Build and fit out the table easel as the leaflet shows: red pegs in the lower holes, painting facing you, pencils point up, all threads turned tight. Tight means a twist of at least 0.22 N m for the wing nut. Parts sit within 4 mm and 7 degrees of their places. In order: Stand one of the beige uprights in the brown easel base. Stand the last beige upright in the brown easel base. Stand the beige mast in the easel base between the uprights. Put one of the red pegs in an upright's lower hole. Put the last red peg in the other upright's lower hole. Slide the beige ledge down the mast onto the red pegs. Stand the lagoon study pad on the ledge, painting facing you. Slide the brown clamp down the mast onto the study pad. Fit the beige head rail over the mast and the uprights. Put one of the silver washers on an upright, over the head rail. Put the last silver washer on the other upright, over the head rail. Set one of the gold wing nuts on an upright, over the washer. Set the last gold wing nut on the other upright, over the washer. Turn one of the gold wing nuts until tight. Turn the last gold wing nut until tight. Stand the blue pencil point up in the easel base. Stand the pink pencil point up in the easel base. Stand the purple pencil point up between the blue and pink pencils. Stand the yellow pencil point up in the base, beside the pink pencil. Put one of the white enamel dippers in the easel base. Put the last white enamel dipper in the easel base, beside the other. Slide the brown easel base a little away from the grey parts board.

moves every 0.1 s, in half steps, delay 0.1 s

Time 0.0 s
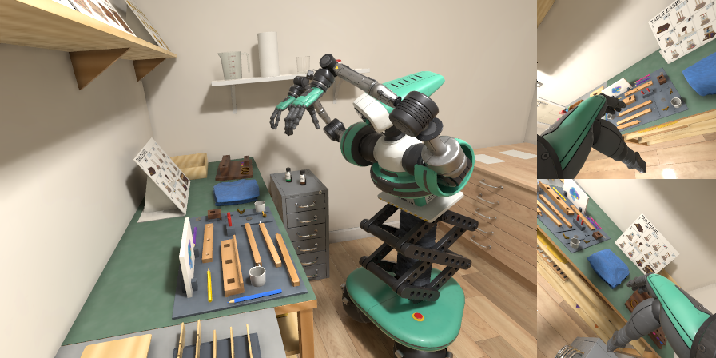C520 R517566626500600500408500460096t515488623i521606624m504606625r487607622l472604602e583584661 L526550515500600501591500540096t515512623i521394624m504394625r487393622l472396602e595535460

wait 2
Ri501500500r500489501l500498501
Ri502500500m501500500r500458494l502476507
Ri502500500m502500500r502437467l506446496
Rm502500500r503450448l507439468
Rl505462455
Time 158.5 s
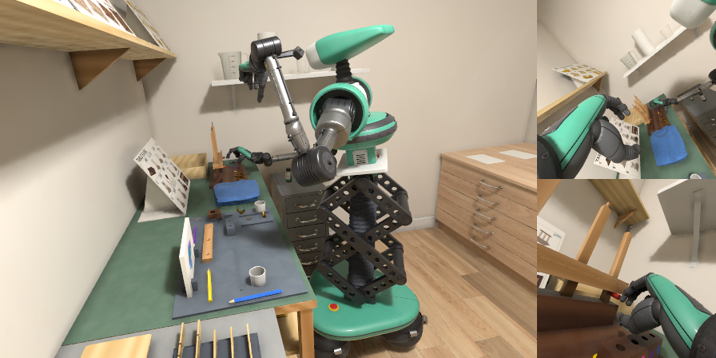C520 R437617672414547520462416538019t515530625i523564626m507564625r490540566l478539559e570602646 L490516511485587548525550417056t515489624i523417626m506418626r490460566l479461559e526563447

R494500499
R494500499
R494498499i501500500
Ri501501500
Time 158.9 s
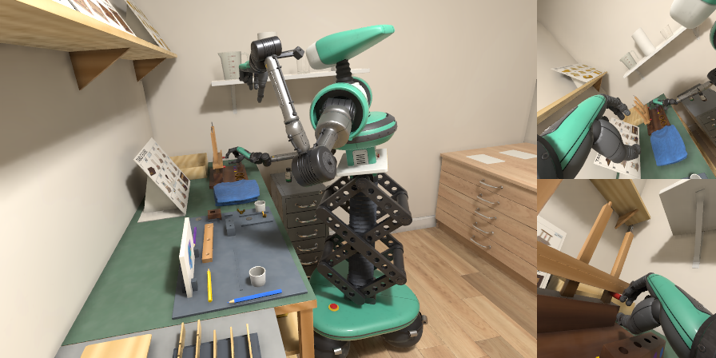C520 R436617672414547520462415538019t515530625i523563625m507564625r490540566l478539559e569601646 L490516511485587548525550417056t515489624i523417626m506418626r490460566l479461559e526563447

R497500500
R497500500
hold
R497500500
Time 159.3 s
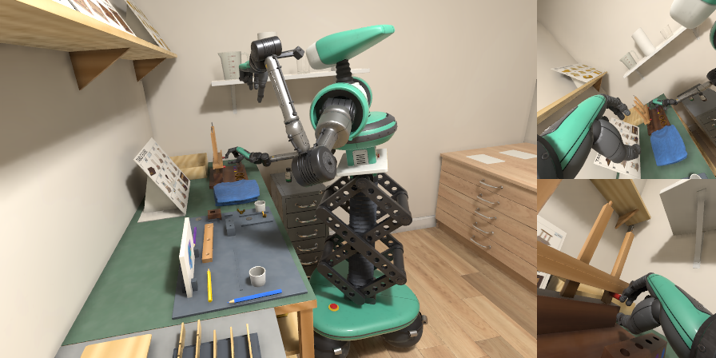C520 R435617672414547520462415538019t515530625i524562625m507564625r490540566l478539559e568601646 L490516511485587548525550417056t515489624i523417626m506418626r490460566l479461559e526563447

Ri500503501
R500500500
hold
hold
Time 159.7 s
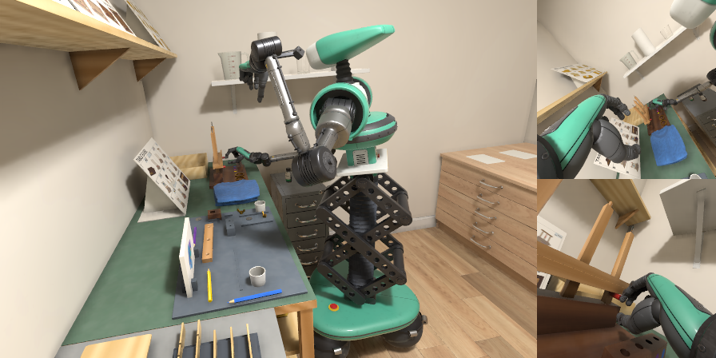C520 R435617672414547520462415538019t515530625i523563625m507564625r490540566l478539559e568601646 L490516511485587548525550417056t515489624i523417626m506418626r490460566l479461559e526563447

hold
Ri501503501
hold
Ri501504501
R501498502499500496500t500498500i501506501m500502500
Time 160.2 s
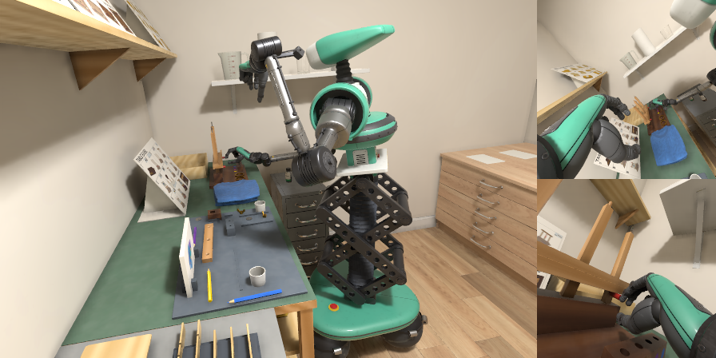C520 R435617672414547520462415538019t515530625i524563625m507564625r490540566l478539559e568601646 L490516511485587548525550417056t515489624i523417626m506418626r490460566l479461559e526563447

R507496502500500490500i501506500
R518488491499498486500i501506500e524520475
R529480476501498484500e538520484
R537468460501498484500i499498500e548506514
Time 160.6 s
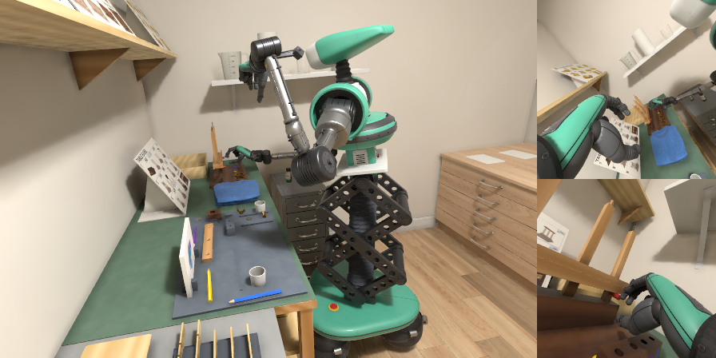C520 R438616671418553520456419538025t515528625i525569626m507566625r490540566l478539559e571603643 L490516511485587548525550417056t515489624i523417626m506418626r490460566l479461559e526563447

R541462442501498482500e548492541
R543458428500498477500i499497500e542478556
R544456415497496472500e527472557
R545450409494494469500i500499500
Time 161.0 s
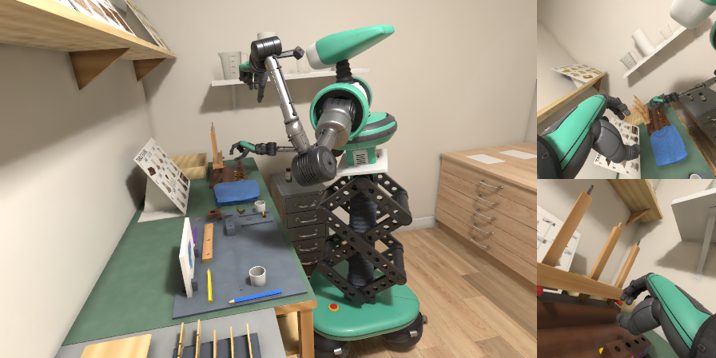C520 R448607657427566519444426537023t515528625i524566626m507566625r490540566l478539559e581601652 L490516511485587548525550417056t515489624i523417626m506418626r490460566l479461559e526563447

R543448411493494468500
R542450416494496469500
R536458428495496474500
R530466443496496478500
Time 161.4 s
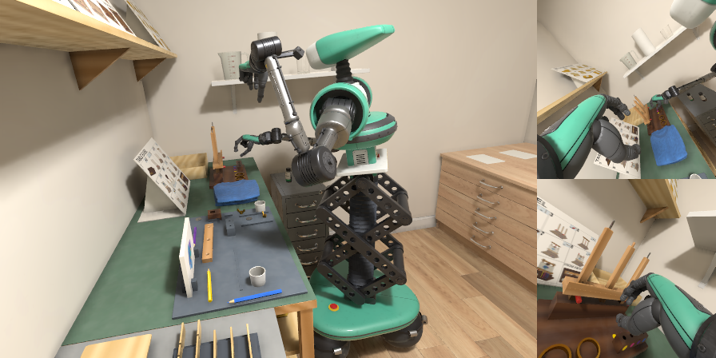C520 R456599642440578514430439538023t515528625i524566626m507566625r490540566l478539559e580598656 L490516511485587548525550417056t515489624i523417626m506418626r490460566l479461559e526563447

R522476459498498484500
R516484471499498488500
R508492484
hold
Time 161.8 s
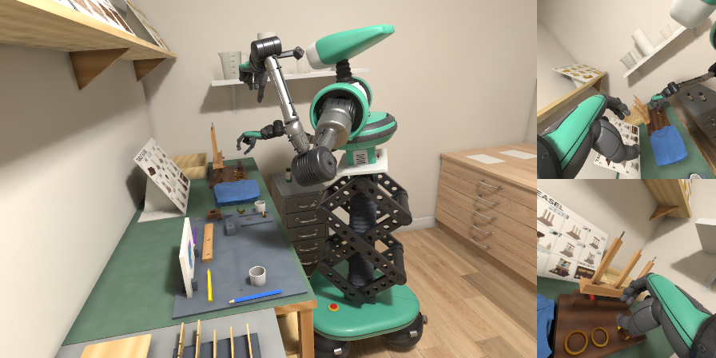C520 R461595634448584512423447537023t515528625i524566626m507566625r490540566l478539559e576597656 L490516511485587548525550417056t515489624i523417626m506418626r490460566l479461559e526563447

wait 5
R498500501
hold
hold
hold
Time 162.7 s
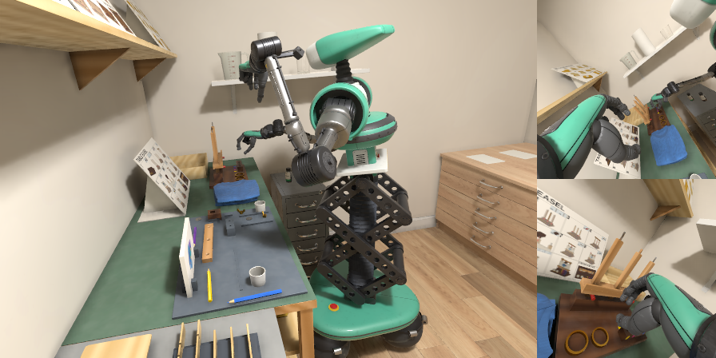C520 R460595634448584512423447537023t515528625i524566626m507566625r490540566l478539559e576597656 L490516511485587548525550417056t515489624i523417626m506418626r490460566l479461559e526563447

B499502502
B497508508
B493518518
B489527529
R501496492 B486535537
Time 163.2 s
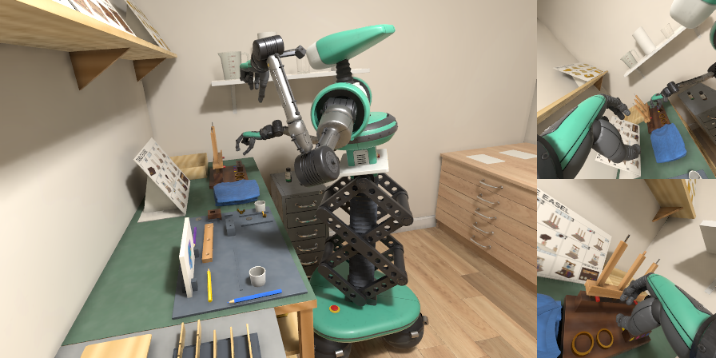C520 R458595626447585510422448535023t515528625i524566626m507566625r490540566l478539559e572597649 L491516505483587547528549418056t515489624i523417626m506418626r490460566l479461559e531563438

B483540543
B482544546
B481543547
B483541544
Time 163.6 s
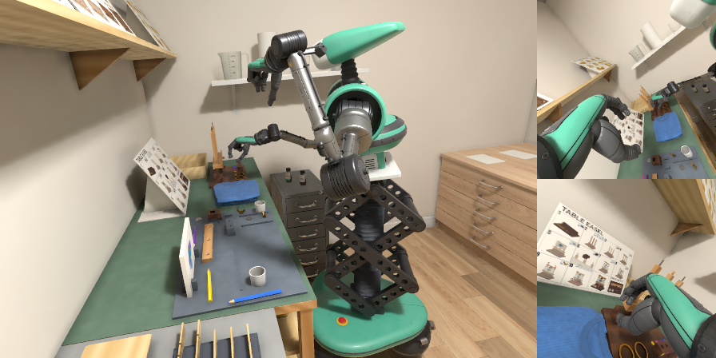C520 R452595592447584504419447525023t515528625i524566626m507566625r490540566l478539559e562597629 L500516475478587545537550422056t515489624i523417626m506418626r490460566l479461559e548563414

B485535538
B489528530
B493519520
B497510510
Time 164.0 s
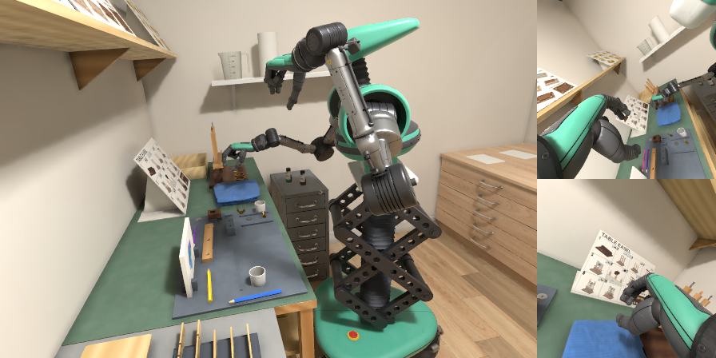C520 R451595563446584499417447516023t515528625i524566626m507566625r490540566l478539559e557597614 L510516452473586543545550426056t515489624i523417626m506418626r490460566l479461559e562563398

B498508508
B498515515
B497527526
B496537535
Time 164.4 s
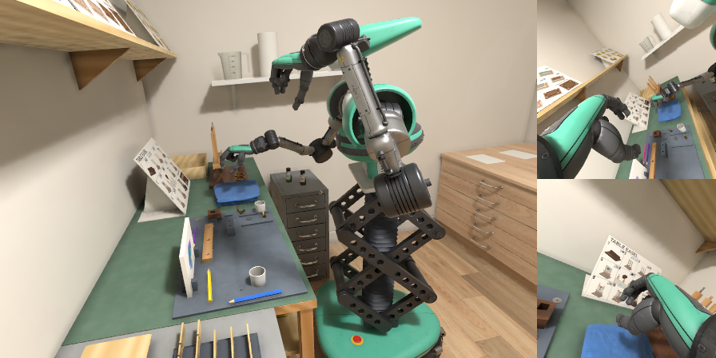C520 R450595555447584496416448514023t515528625i524566626m507566625r490540566l478539559e554597606 L513516447472587541548549427056t515489624i523417626m506418626r490460566l479461559e567563391

B494545542
B493549546
B493549546
B494545544
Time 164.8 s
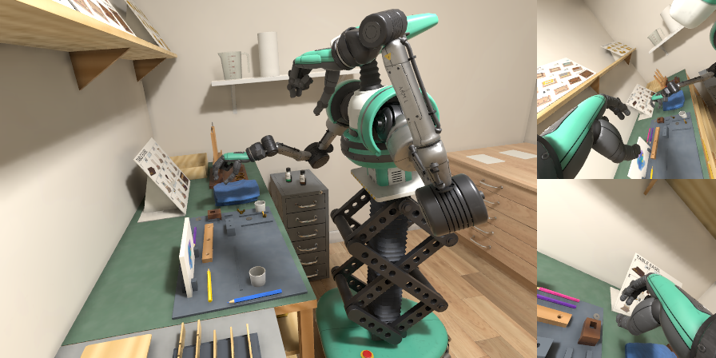C520 R448595523447585491415447505023t515528625i524566626m507566625r490540566l478539559e547597588 L522516421468587538555550433056t515489624i523417626m506418626r490460566l479461559e580563376

B495539538
B496531531
B497521520
hold
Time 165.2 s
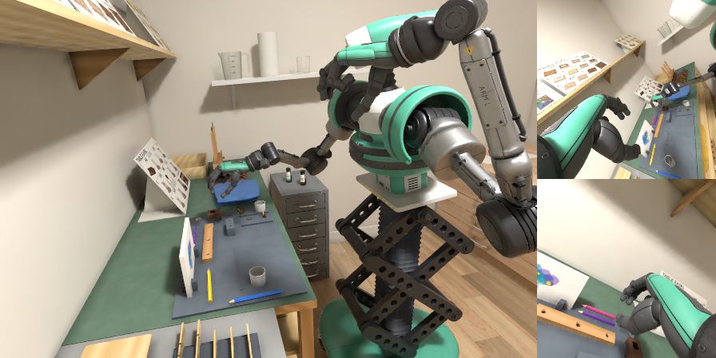C520 R450595491448584486415447496023t515528625i524566626m507566625r490540566l478539559e541597567 L535516397464586535562550439056t515489624i523417626m506418626r490460566l479461559e597563359

hold
hold
hold
hold
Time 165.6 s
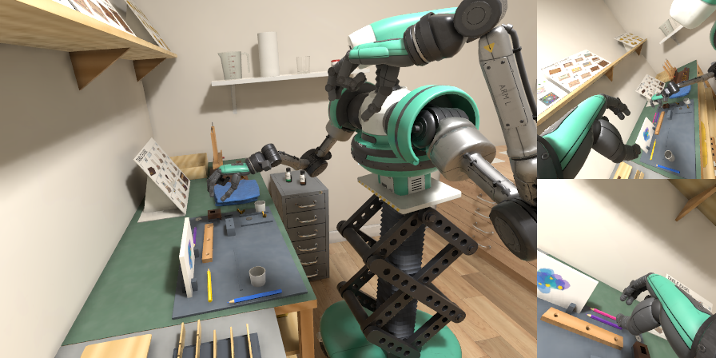C520 R451595488449584485415447495023t515528625i524566626m507566625r490540566l478539559e541597564 L537516396463587534563550440056t515489624i523417626m506418626r490460566l479461559e600563357

hold
hold
hold
hold
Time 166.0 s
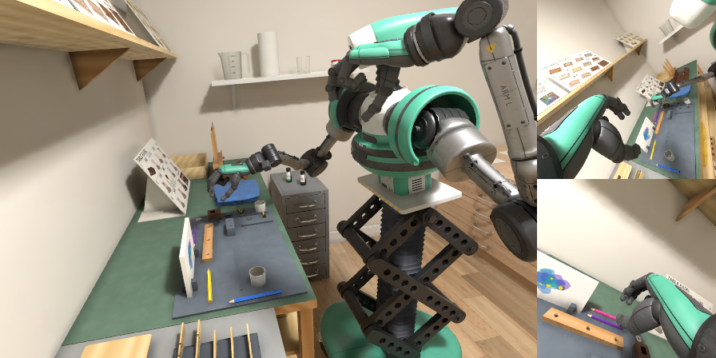C520 R451595487449584485415447494023t515528625i524566626m507566625r490540566l478539559e541597564 L537516395463587534563550440056t515489624i523417626m506418626r490460566l479461559e600563357

hold
R499498498
R495494494504500495500
R486488485506498488500
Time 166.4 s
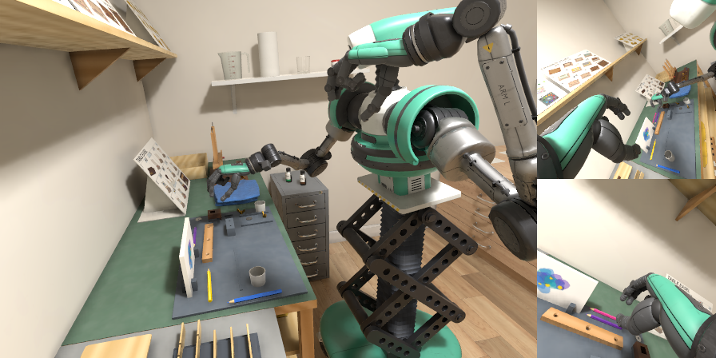C520 R451595488449585485415448494023t515528625i524566626m507566625r490540566l478539559e540597563 L537516395463587534563550440056t515489624i523417626m506418626r490460566l479461559e600563357

R470490463508498481500
R456496441510498477500
R444500412511496472500
R440500395514496469500
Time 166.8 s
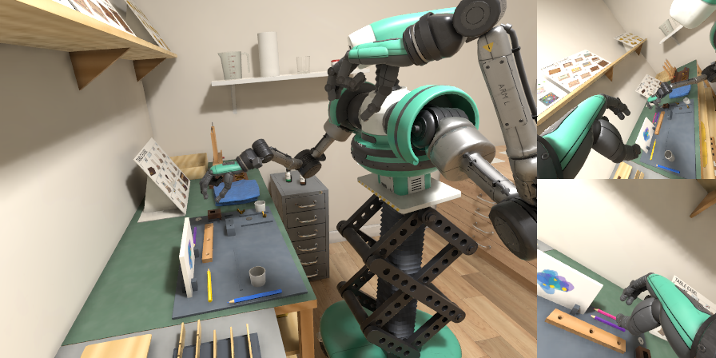C520 R445594479461592490409460490023t515528625i524566626m507566625r490540566l478539559e527593549 L537516395463587534563550440056t515489624i523417626m506418626r490460566l479461559e600563357

R444498387516494468500e414428382
R451496394514496469500e426412393
R461496411511496474500e448418404
R471498427510498480500e470432413
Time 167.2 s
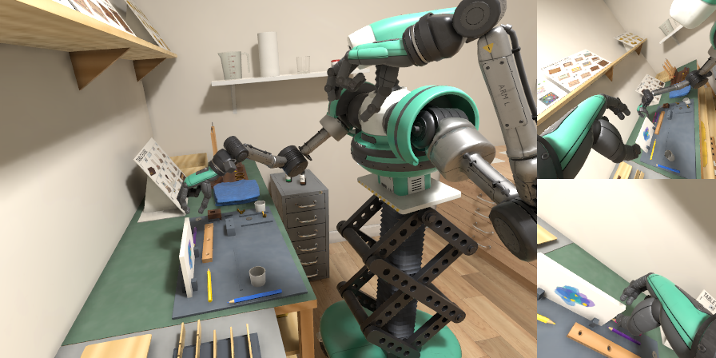C520 R435594458482598500403483484023t515528625i524566626m507566625r490540566l478539559e513578526 L537516395463587534563550440056t515489624i523417626m506418626r490460566l479461559e600563357

R482506449506498485500e487454435
R488510467504498492500
R494508485
R498502497500500500500
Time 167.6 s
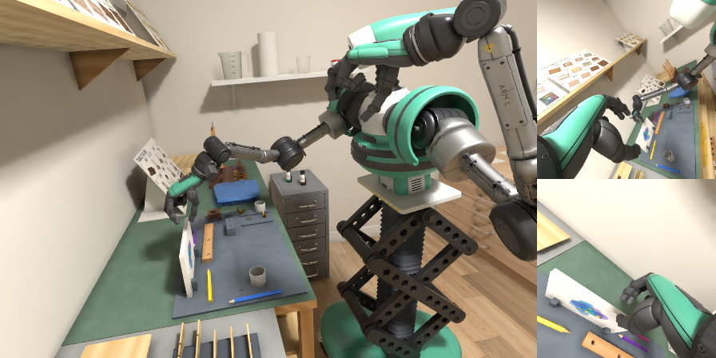C520 R432595448492600504402493482023t515528625i524566626m507566625r490540566l478539559e511571516 L537516395463587534563550440056t515489624i523417626m506418626r490460566l479461559e600563357

hold
hold
hold
hold
R500500500
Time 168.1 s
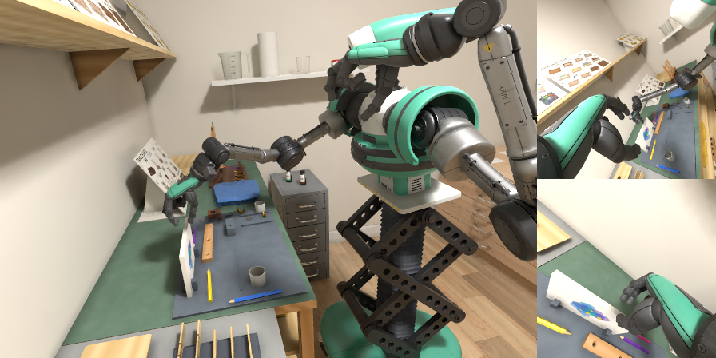C520 R432596448492600504402493482023t515528625i524566626m507566625r490540566l478539559e511571516 L537516395463587534563550440056t515489624i523417626m506418626r490460566l479461559e600563357

R502500499
hold
R502500499
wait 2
R502508499
R502516499
R503526498502498499500
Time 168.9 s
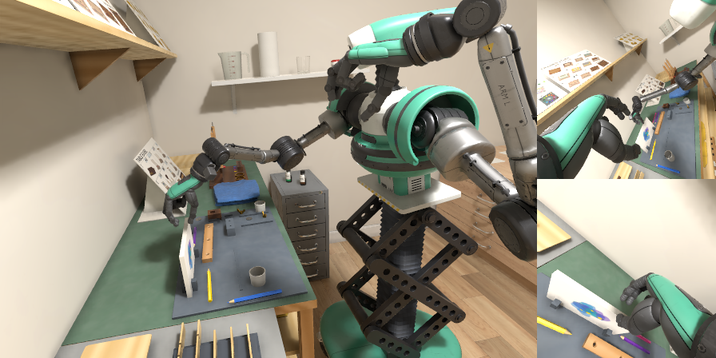C520 R432597448492600504402493482023t515528625i524566626m507566625r490540566l478539559e512572516 L537516395463587534563550440056t515489624i523417626m506418626r490460566l479461559e600563357

R503528498
R503530500
R501526502
R498520501
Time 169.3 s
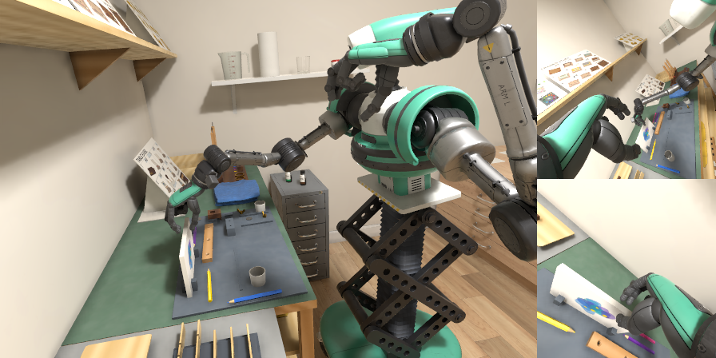C520 R432602447492600505402493481023t515528625i524566626m507566625r490540566l478539559e512573516 L537516395463587534563550440056t515489624i523417626m506418626r490460566l479461559e600563357

R500512500
R500506500
hold
R500500500
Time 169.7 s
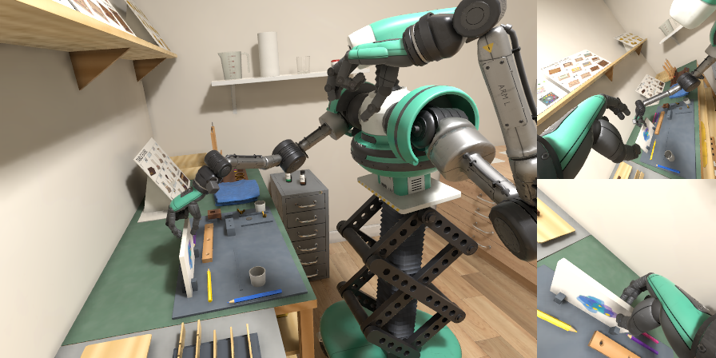C520 R432605448492600505402493481023t515528625i524566626m507566625r490540566l478539559e513574516 L537516395463587534563550440056t515489624i523417626m506418626r490460566l479461559e600563357

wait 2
Rt500506500i500494500m500495500
hold
Rt500506500i500494500m500494500
Rt500505500i500494500m500494500
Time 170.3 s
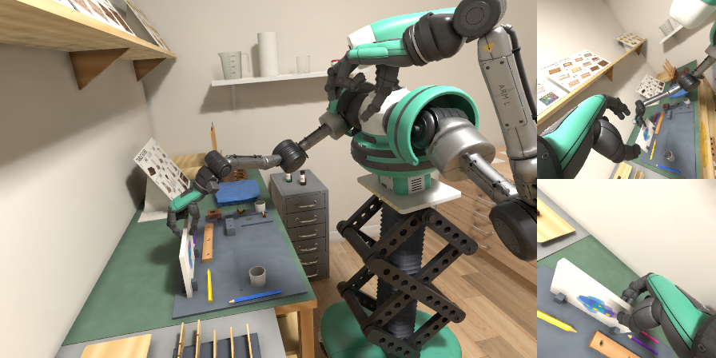C520 R432605448492600505402493481012t515533625i524560626m507561626r490540566l478539559e513574516 L537516395463587534563550440056t515489624i523417626m506418626r490460566l479461559e600563357

Rt500505500i500494500m500494500
Rt500501500i500498500m500497500
Rt501514495i499494497m499495497r500500499l500501499
Rt503527489i497488495m499490494r500500497l501501498
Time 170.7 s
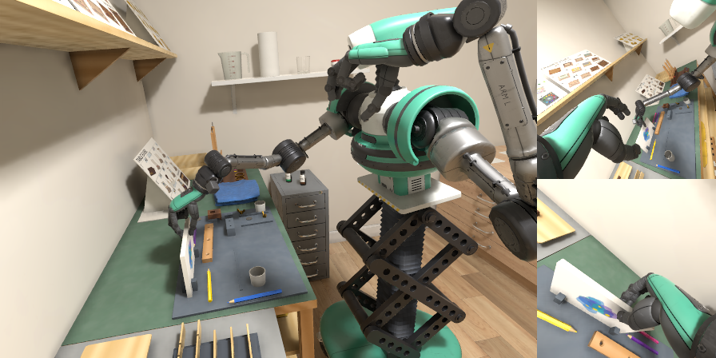C520 R432605448492600505402493481008t515534625i524557626m507557626r490540566l478539559e513574516 L537516395463587534563550440056t515489624i523417626m506418626r490460566l479461559e600563357

Rt504535482i496483492m499485491l501501497
Rt504533484r500500497
Ri497482492m498484491r500500497l500500498
Rr500500497l500500498
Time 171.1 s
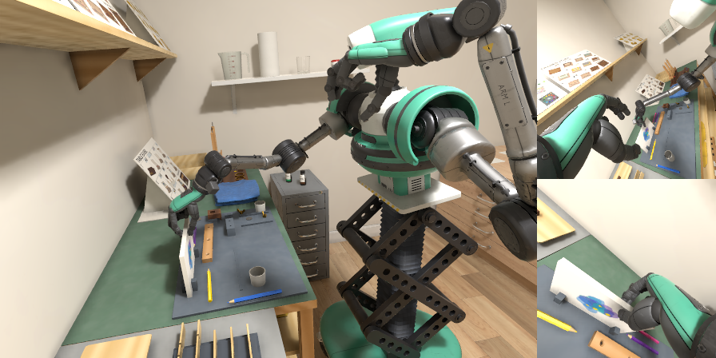C520 R432605448492600505402493481006t515536624i522557625m509557625r490540562l479540556e513574516 L537516395463587534563550440056t515489624i523417626m506418626r490460566l479461559e600563357

Rr500500497l500500498
hold
Rt504533484m495484492r500501497l500501498
hold
hold
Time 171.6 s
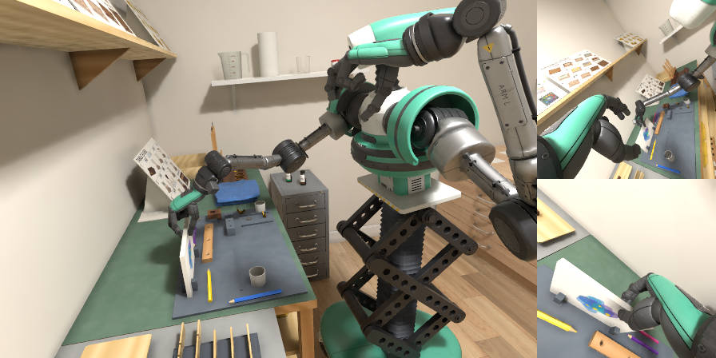C520 R432605448492600505402493481006t515536624i523557625m509557625r490540558l478541553e513574516 L537516395463587534563550440056t515489624i523417626m506418626r490460566l479461559e600563357

Rr500501499l500501498
R501496502
hold
Rr499501499
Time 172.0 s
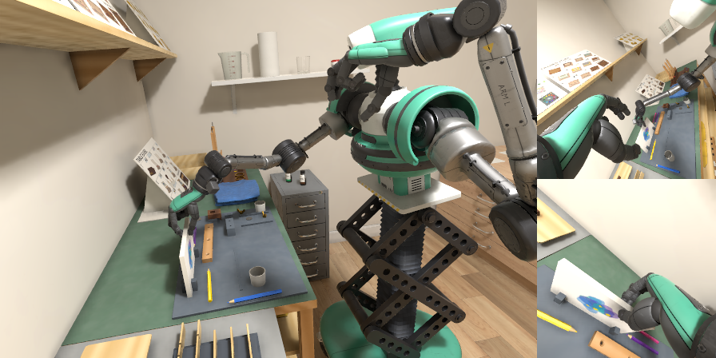C520 R432605448492600505402493481006t515536624i523557625m507557625r490542556l478542551e513574516 L537516395463587534563550440056t515489624i523417626m506418626r490460566l479461559e600563357

hold
hold
Rr500501499l502498502
hold
Rl501498502
Rl501498502
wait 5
R500492500
R500482500
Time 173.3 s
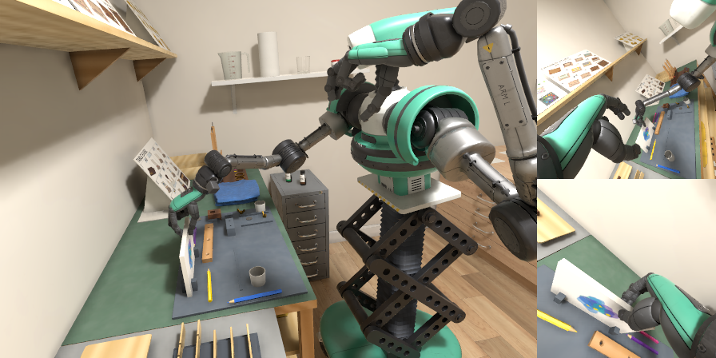C520 R432605448492600505402493481006t515536624i523557625m507557625r490543556l479538554e513574516 L537516395463587534563550440056t515489624i523417626m506418626r490460566l479461559e600563357

R500466500
R502456499e488478507
R502450499e483470510
R501452502e484472509
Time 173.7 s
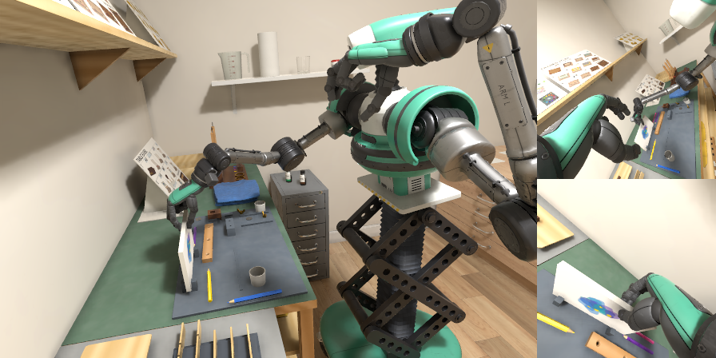C520 R432597447492600505402493481006t515536624i523557625m507557625r490543556l479538554e511570517 L537516395463587534563550440056t515489624i523417626m506418626r490460566l479461559e600563357

R500460503e491480502
R500470500e496486498
R502484499
R500492500
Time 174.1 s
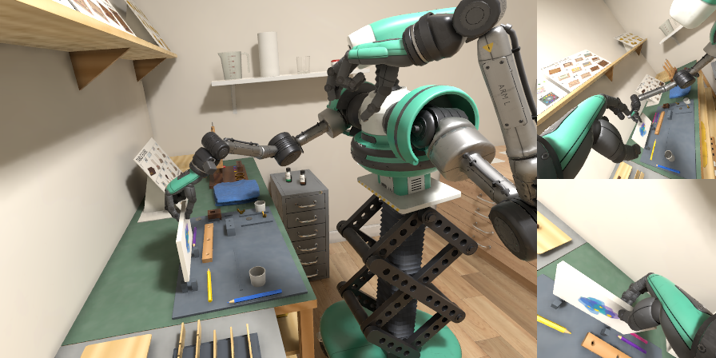C520 R432591448492600505402493481006t515536624i523557625m507557625r490543556l479538554e509567517 L537516395463587534563550440056t515489624i523417626m506418626r490460566l479461559e600563357

hold
hold
hold
R501496502
